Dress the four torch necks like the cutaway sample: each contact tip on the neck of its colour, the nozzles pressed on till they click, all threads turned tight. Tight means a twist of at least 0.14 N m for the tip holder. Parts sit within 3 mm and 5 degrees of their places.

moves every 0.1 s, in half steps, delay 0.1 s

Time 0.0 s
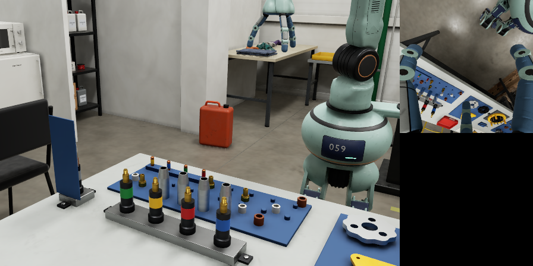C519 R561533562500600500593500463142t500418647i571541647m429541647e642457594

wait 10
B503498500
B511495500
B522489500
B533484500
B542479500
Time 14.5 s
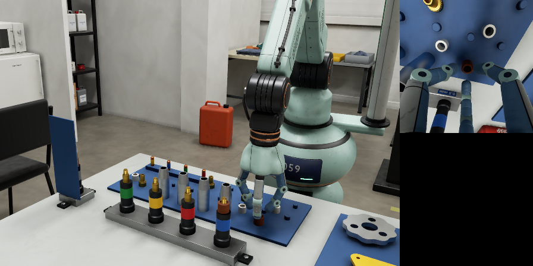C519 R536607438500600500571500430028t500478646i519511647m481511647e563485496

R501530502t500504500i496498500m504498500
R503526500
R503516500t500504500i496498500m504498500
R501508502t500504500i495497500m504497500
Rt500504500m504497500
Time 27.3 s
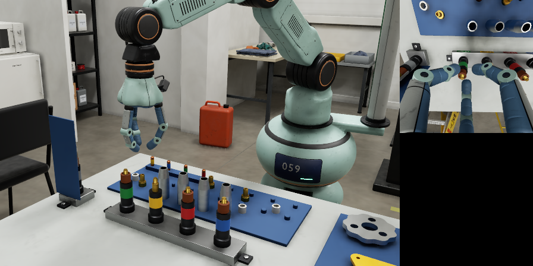C519 R473579456499600499552500415024t500480647i517510646m483510646e537492508

R564552572502490499500
R562560568502490499500
R559566565502490499500
R549574553502490499500
R536578538500492500500
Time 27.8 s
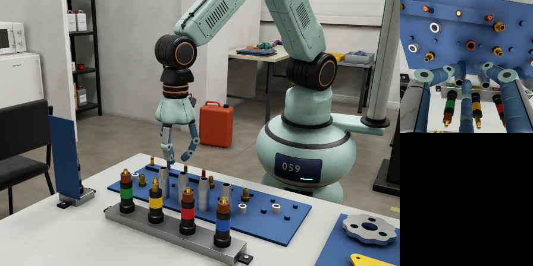C519 R490594475500600500560500420025t500480647i518510646m483510646e546479516

R519564520500492500500
R506546508502492499500
R501524502
hold
R500500500
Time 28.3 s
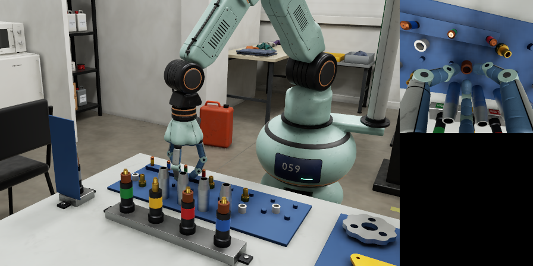C519 R494607479500600500565500424025t500480647i518510646m483510646e544482514

hold
R499502498
R500516500
R500528500t500505500i496498500m504497500
R500526500
R500516500t500505500i496498500m504497500
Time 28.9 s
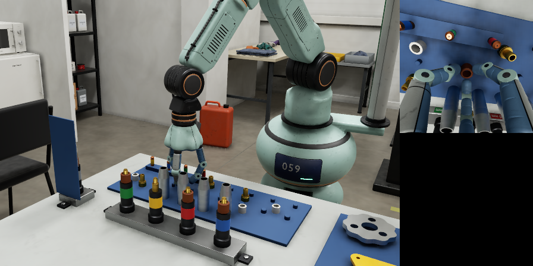C519 R494611479500600500565500424021t500482647i516509647m484509647e542484513

Rt500501499i499499499m501499499
R500502500t500505498i494496497m506497497
Rt500509496i489494494m511494494
Rt500511494i486492492m514492492
Rt500510495
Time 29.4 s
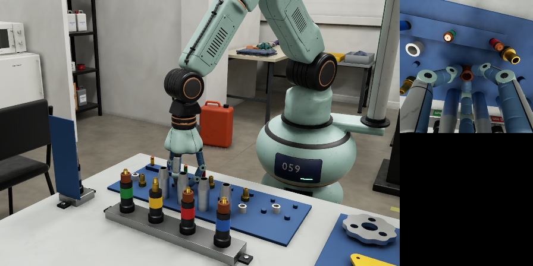C519 R494612479500600500565500424017t500484646i515508646m486508646e542485512

Ri487492493
R500498500
R500486500m513493493
R500468497
R497444487
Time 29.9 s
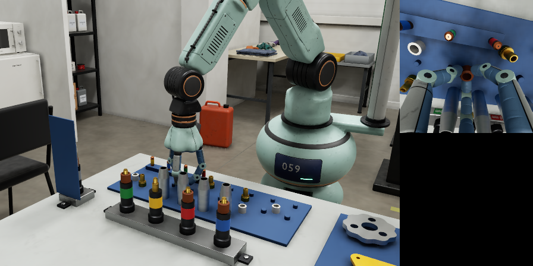C519 R494610479500600500565500424016t500485646i515508646m486508646e542484513

R491426474
R486424455
R481430436500500500500
R478442423
R475452417
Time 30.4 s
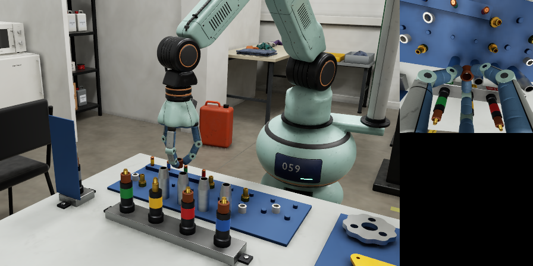C519 R490592467500600500565500424016t500485646i515508646m486508646e547480514

R472460412
R472468409
R473478411
R475488417
R480500438
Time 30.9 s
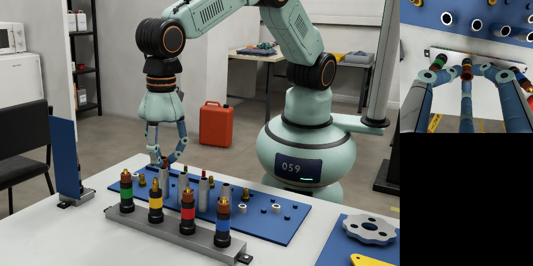C519 R483582443500600501565500424016t500485646i515508646m486508646e542492503

R488508463
R494506484
R499502496
hold
Ri486494493m513492493
R500502500
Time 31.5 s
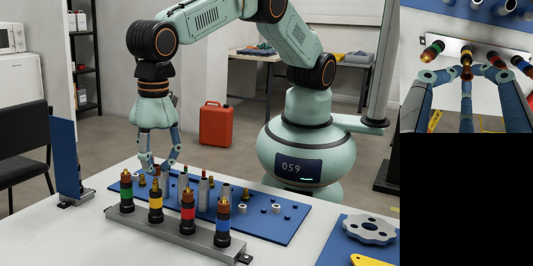C519 R480583435500600500565500424016t500485646i515508646m486508646e539501497

R500508500
R500516500
R499522498
R499524498
R500526500
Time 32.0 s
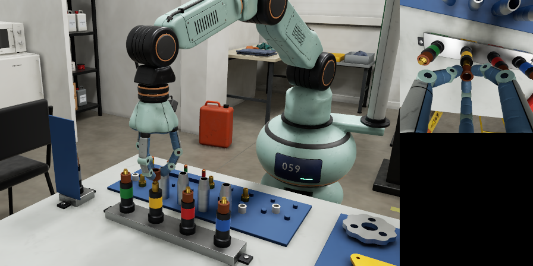C519 R480586435500600500565500424016t500485646i514509646m486508646e538502497

R500528500
R500524500
R500516500
R499508498i487492493m513493493
hold
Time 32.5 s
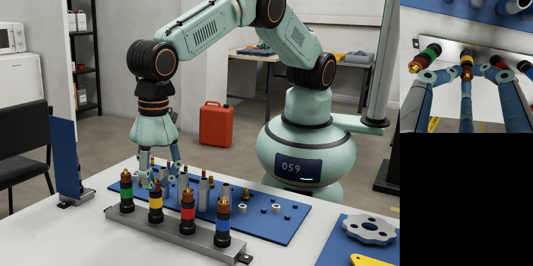C519 R480592436500600500565500424016t500485646i514509646m486508646e537504496

hold
Rt500505498i493496497m507496497
Rt500501500i499500500m500500501
Rt500498500i502501500m498501500
Rt500496500i503502500m496502500
hold
Rm498501500
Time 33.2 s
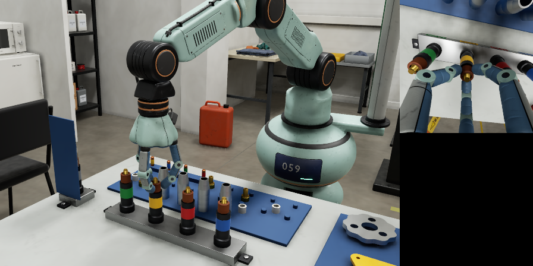C519 R480593435500600500565500424021t500482646i517510646m484509646e537504496

Rt500498500m499501500
hold
R500490500t500498500i501500500m499501500
R500476500
R501454502500496500500t500502499i498499499m502499499
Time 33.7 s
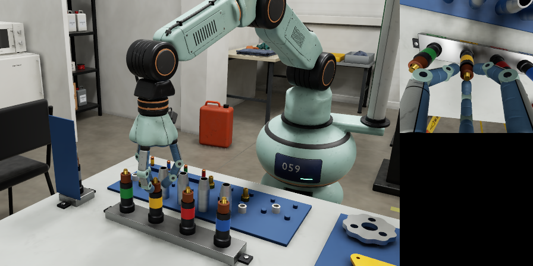C519 R480591435500600500565500424027t500479646i518510646m482511646e537504496

R501434502500490500500t500506498i493496497m507496497
R497440513500484500500t500501500i499500500m501499500
R490470532500480500500t500503499i495497498m505497498
R482502557500478500500t500499501i501501501m499500501
R477526579500478500500t500504499i495497498m504497498
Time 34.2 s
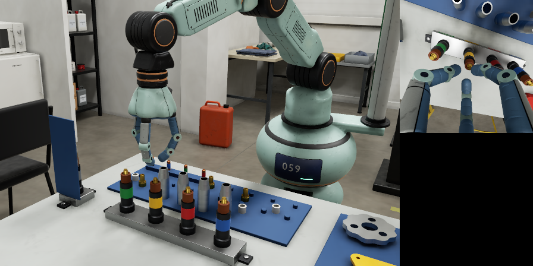C519 R479579440500600500574500433018t500482645i514508645m486508645e539497500

R476540590500478500500t500499501i501501501m499501501
R474546591502476499500t500503499i496497499m504498499
R473550590502476499500t500499500i501501501m499501501
R474554588501476502500t500504498i496497498m504497498
R475554586501478502500t500498501i504502502m497502502
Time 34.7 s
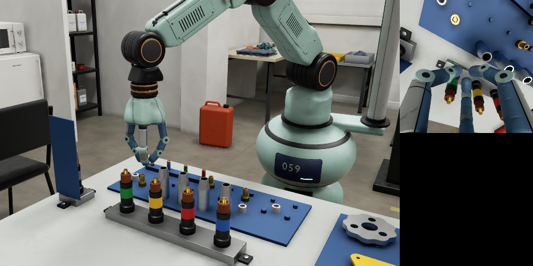C519 R472592465500600500587499451014t500484645i512507645m488507645e536491510

R477556582500480500500t500498502
R481552565500480500500
R487540544501482502500m498501501
R495524522501488502500
hold
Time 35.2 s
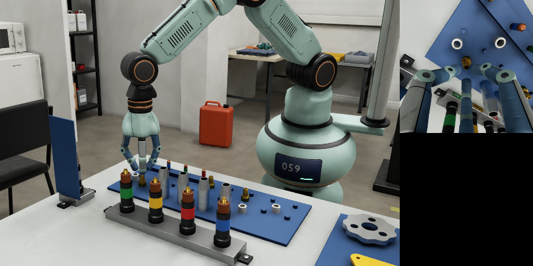C519 R467604482500600500595500468019t500482647i516509646m485509646e531491516

R498502501500498500500
hold
hold
R499514498
R499526498t500505500i496498500m504498500
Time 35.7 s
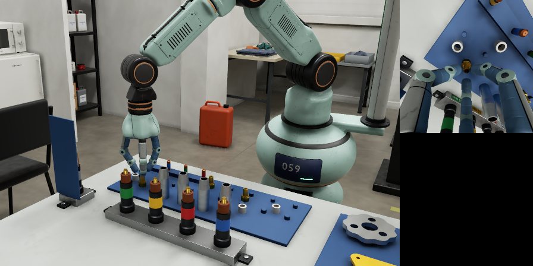C519 R467605483500600500595500470020t500482647i516509646m485509646e530492516

R499524498
R500514500t500506500i496498500m504498500
R500506500t500505500i496498500m504497500
Rt500505500i496498500m504497500
Rt500501499i499500499m501499499
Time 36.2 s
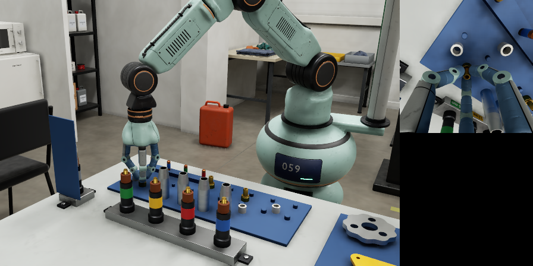C519 R467610483500600500595500470009t500489647i512507647m489506647e529494515

Rt500505497i494497496m506497496
Rt500509495i489493493m511494493
Rt500511494i486492492m514492492
R500498500
R500484500m512494493
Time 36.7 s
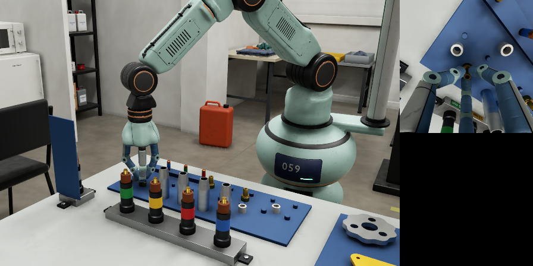C519 R467610483500600500595500470006t500490646i511506646m491505646e529494515

R500466497500498500500
R498444481500486500500
R495428460500472500500
R496428439500462500500
R494434424500458500500
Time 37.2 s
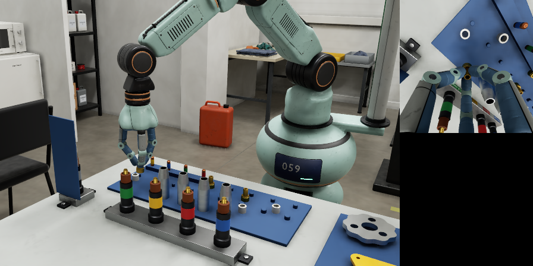C519 R466596476500600500599500484006t500490646i511506646m491505646e532491515

R494442417502456499500
R493448413500452500500
R491456411500454500500
R492466415500456500500
R495484434500460500500
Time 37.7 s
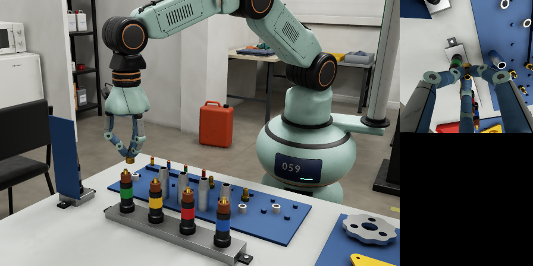C519 R464582453500600501596500527006t500490646i511506646m491506646e531499506

R498500460499468498500
R499504483497482500500
hold
hold
R500500500500500500500
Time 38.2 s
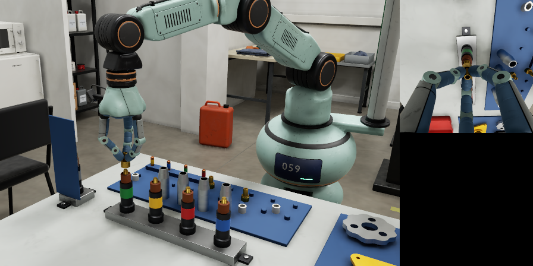C519 R463581445500600500589500545006t500490646i511506646m491506646e529507501

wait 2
R498502501
R498506501i486491491m513495493
R500510500
R500510500
R500510500t500509496i486493492m512494493
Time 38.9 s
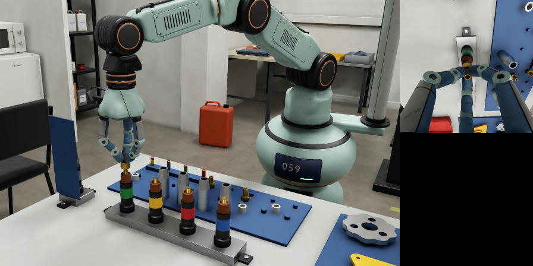C519 R463582446500600500589500545006t500490646i511506646m491506646e529507501

R500510500
hold
R500500500
hold
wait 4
R498500501500550500500
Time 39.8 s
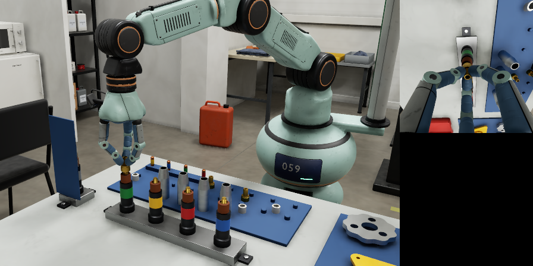C519 R463583445500600500589500545006t500490646i511506646m491506646e529508501

R498500501500598500500
R500500503500614500500t501509495i485493491m511493493
R500500503500616500500
R500502503500618500500t501509495i484495492
R500500503500618500500
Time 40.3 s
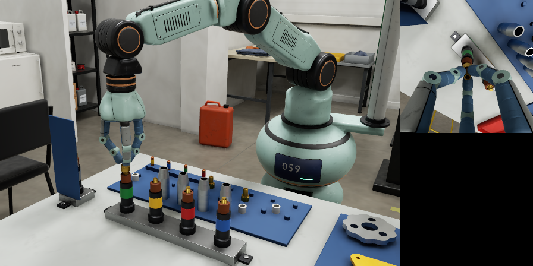C519 R463583446500600500594500467006t500490646i511504646m492508646e529507501

R501500502500618500500t501509495i484496492m510490493
R501500502499618498500
R501500502499618498500
R501500502500618500500t501509495i484498492m510489493
R501500502500618500500
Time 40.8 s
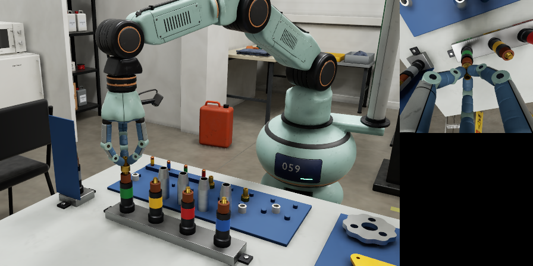C519 R463583446500600500512500401006t500491646i511504646m491508646e529507502

R501500502500616500500
R500500500500620500500t501508496
R500500500500618500500t501508496
R500500500499616498500t501509496
R500500500499618498500t501509495i484497492m510489492
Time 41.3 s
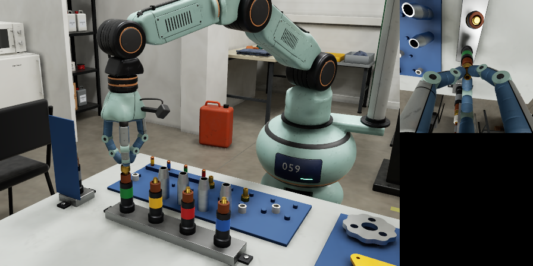C519 R464583446500600500416500446006t500490646i511505646m491507646e530506501

R500500500500620500500t501509495
R500502500500618500500
R500500500500616500500
R500500500500618500500t501509495m512493493
R500500500500618500500
